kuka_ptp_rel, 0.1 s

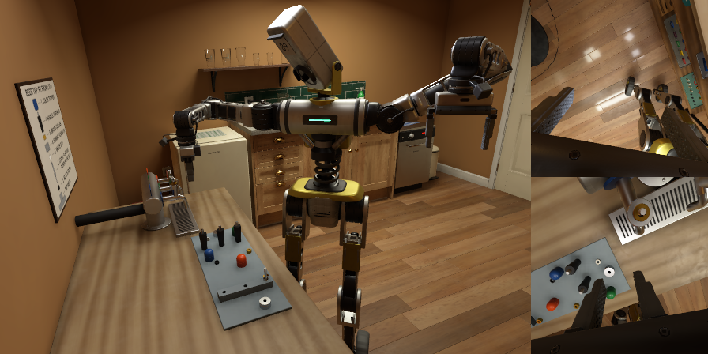R joints 86 114 -84 128 -87 91 -106, 230 -456 243, 0 0 -100, -87 -49 0, 35. L joints 1 118 19 109 123 -98 26, 330 374 423, 0 0 -100, 0 -100 0, 110. Torso joints 481. Base. Camera 1220 206 641, -88 -33 -34, -33 94 -5

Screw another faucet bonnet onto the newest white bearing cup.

R: PTP_REL {A1 -1.36, A2 -5.23, A3 -0.40, A4 1.10, A5 -1.66, A6 -1.09, A7 4.95}
R: GRIP(38.4)
